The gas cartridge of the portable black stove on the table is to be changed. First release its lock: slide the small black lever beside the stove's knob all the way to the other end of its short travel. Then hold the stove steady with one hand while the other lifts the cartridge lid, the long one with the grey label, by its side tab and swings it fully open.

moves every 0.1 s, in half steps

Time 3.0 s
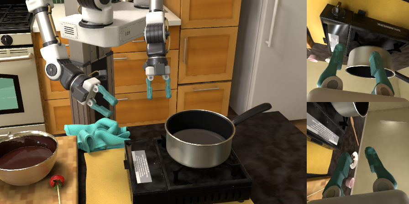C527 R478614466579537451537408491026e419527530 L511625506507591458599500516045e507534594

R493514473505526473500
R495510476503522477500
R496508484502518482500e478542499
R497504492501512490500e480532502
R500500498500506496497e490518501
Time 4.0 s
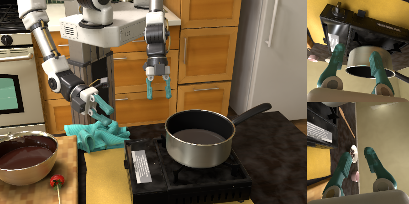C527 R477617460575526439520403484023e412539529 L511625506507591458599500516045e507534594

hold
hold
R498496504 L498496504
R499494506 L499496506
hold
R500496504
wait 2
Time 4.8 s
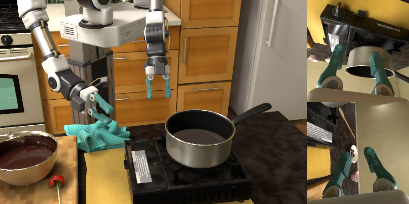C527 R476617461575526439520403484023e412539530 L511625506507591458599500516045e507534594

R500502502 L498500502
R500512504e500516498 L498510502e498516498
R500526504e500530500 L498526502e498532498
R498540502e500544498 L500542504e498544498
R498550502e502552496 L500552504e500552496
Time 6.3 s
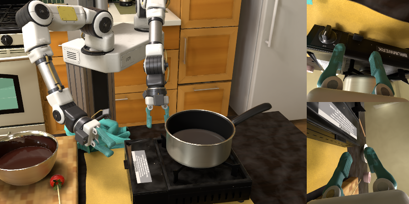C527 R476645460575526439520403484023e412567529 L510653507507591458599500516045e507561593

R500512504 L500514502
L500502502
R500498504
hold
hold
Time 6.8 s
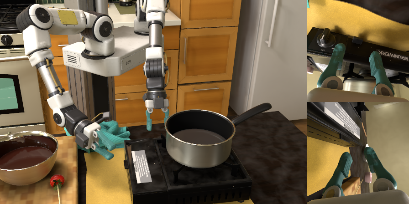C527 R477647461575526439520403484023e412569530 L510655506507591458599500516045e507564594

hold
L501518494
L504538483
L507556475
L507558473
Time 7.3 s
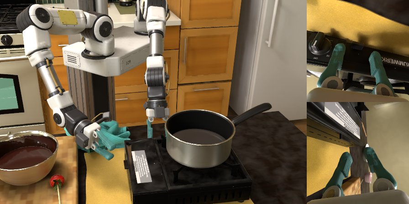C527 R477647461575526439521404484023e412569530 L511661503507591459599500516045e507572591

L505552477
L502538484
L501522492
hold
hold
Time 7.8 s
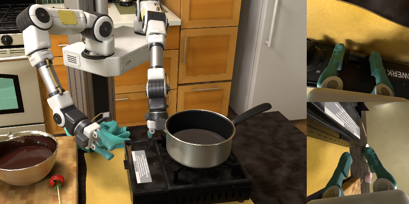C527 R477647461575526439521404484023e412569530 L512670499507591458599500516045e507585590

L498496504500500500460
L498498504500500500460
L500498502500500500460
L500498502
L500496502498500500460
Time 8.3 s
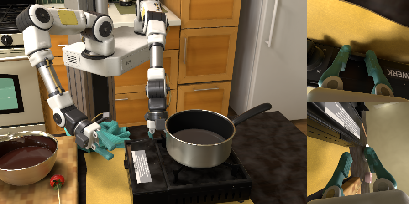C527 R477647461575526439520404484023e412569530 L512670499507591459599500516025e507585590

L500498504498500500475
L500496504
L498490504500500500500
L498482504
L500474502
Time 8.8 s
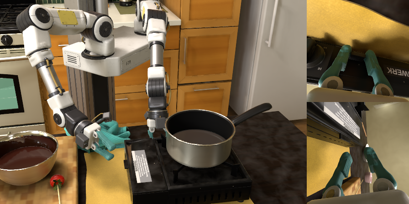C527 R477647461575526439520404484023e412569530 L512669499507591459599500516024e507584590

L500470502
L500472502
L500480502
L500486500
hold
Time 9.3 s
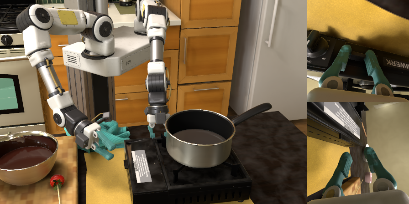C527 R477647461575526439520403484023e412569530 L512665499507591459599500516024e507580590

hold
hold
L500494502498500500513
hold
hold
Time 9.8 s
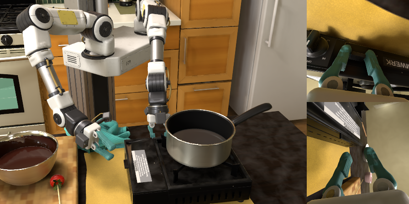C527 R477647461575526439520404484023e412569530 L512665499506591458599501516024e507580590

hold
hold
hold
R502502500 L500486504
R506510497 L499460506
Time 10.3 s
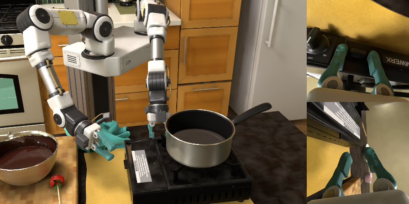C527 R477647460575526439520403484023e412569529 L512663499506591458599501516037e507579590

R508516497 L515436508
R508520497 L543424509498500498500
R510520497 L575436505496500498500
R512520497 L599458500494500499500
R512518497 L612480497492500499500
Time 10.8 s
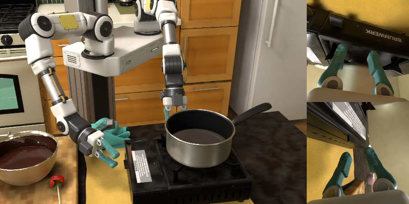C527 R479653459575526439520403484023e413575527 L525649500507589455599500516037e515568594

R512514497500500500500 L614488497492500499500
R514508498 L592502497492500499500
R516504498 L556522497
R516502498 L524532497
R516502500 L506524499
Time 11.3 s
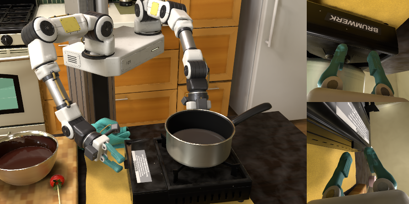C527 R483656457575526440520403484023e415578525 L545652498507587451599501516037e524577595

R514500502 L500512502
R514498502 L498506502
R510498501 L498506502
hold
hold
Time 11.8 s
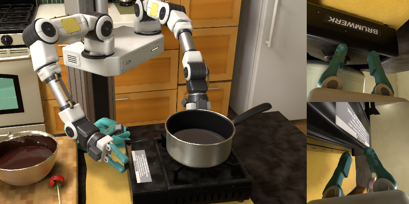C527 R486656457575526440520403484023e416579524 L545653498508587451599500516037e524579594

R500498502
L498508502
R500498502500500500484
hold
R500498500
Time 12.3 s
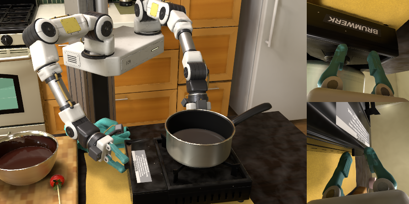C527 R486656458575526440520403484023e416579524 L545653498508587451599500516037e524579594

hold
hold
hold
R500498502500500500497
hold
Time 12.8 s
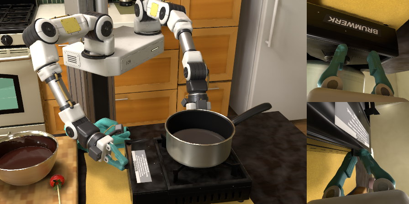C527 R486656457575526440520403484005e416579524 L545653498508587451599500516037e524579594

R500498502500500502500
R500490502499500508500
R500480502496500517500
R502470502495500525500
R504462502494500531500
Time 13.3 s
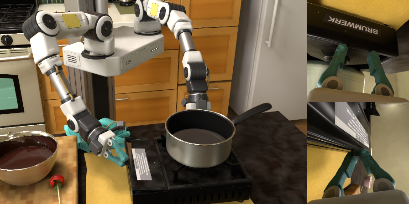C527 R486652457571534438533406487004e417573525 L545653498508587451599500516037e524579594

R508460503492500535500
R511460505492500535500
R515462504494498535500
R519464504494498535500
R521466504494500535500
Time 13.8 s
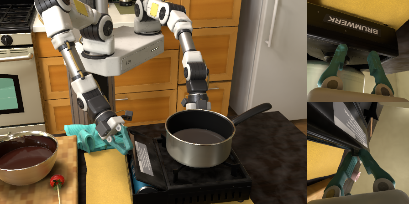C527 R489642458559550436560421493004e428555527 L545653498508587451599500517037e524579594

R523466505494500535500
R527468507494498535500
R529470507494498535500
R531474506494500535500
R533478508494500537500e615462539
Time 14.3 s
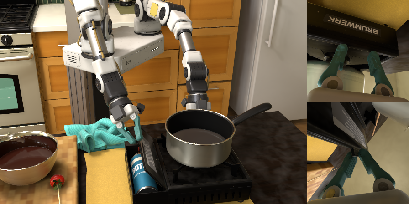C527 R495635459542561433582443499004e449540532 L545653498508587451599500517037e524579594

R533482508494500537500e637472550
R537482508494498535500e644486562
R539484507494498533500e637502566
R539486507494500533500e622514564
R533490506495502529500e593518554
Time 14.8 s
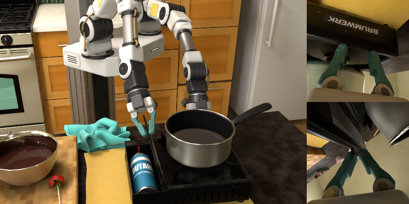C527 R504631460524567430595469503004e481537547 L545653498508587451599500516037e524579594

R525494505496502521500e563518539
R512498503497500512500e535514520
Re517508508
hold
hold
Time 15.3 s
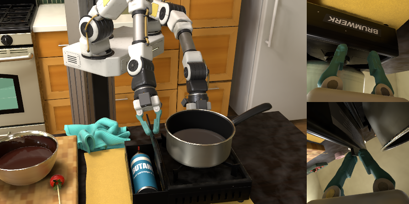C527 R506630461518568429597477503004e489539552 L545653498508587451599500516037e524579594

R504500504500500500511
hold
hold
hold
hold
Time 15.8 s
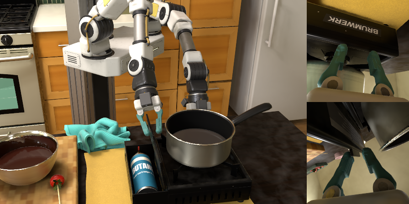C527 R506630461518568429597477503017e490539553 L545653498508587451599500516037e524579594

hold
R498498502 L498506504
R493480511 L497490510
R487458526500500500518e486472532 L496468519500500500512
R474440549e476456555 L494438535
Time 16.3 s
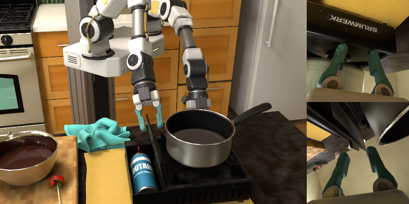C527 R505627463519568429597477503031e488536556 L545651499508587451599500516037e524574595

R460432567500500500529e468450572 L490418552500500500527
R449436579e459450579 L489414564
R447446581500502500523e453458580 L490422566500500500516
R455462566e458468567 L492440553
R467474548e465480548 L493456539502500502500
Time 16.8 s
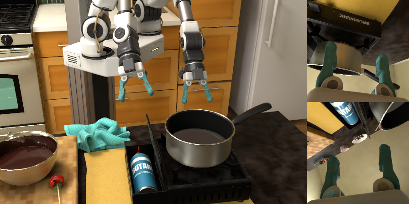C527 R493612481519568429597476503072e477524575 L542631514509586450599500516072e524550606

R481486526e481490526 L496476521
Re493496511
R498498504
R500496502500500500500 L498498504
hold
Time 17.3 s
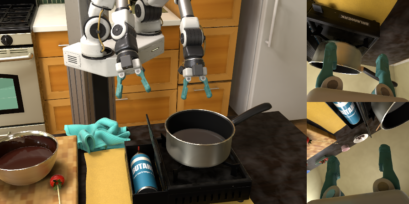C527 R492611483518568429597476503072e474523578 L542629515508587451599500516072e524547608

hold
R498498504 L500498502
hold
hold
hold
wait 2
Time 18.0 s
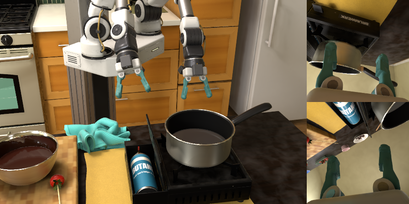C527 R491611483518568429597476503072e474523578 L542629515508587451599500516072e524547608

hold
hold
hold
hold
hold
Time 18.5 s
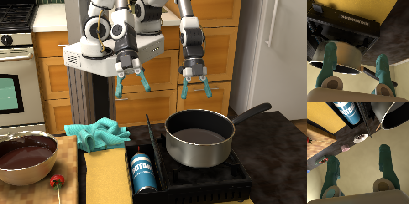C527 R491611483518568429597476503072e474523578 L542629515508587451599500516072e524547608

hold
hold
hold
hold
hold
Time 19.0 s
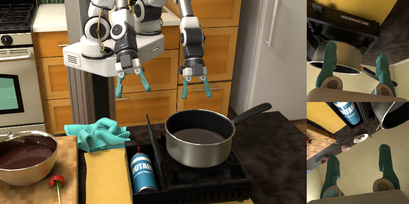C527 R491611483518568429597476503072e474523578 L542629515508587451599500516072e524547608

done
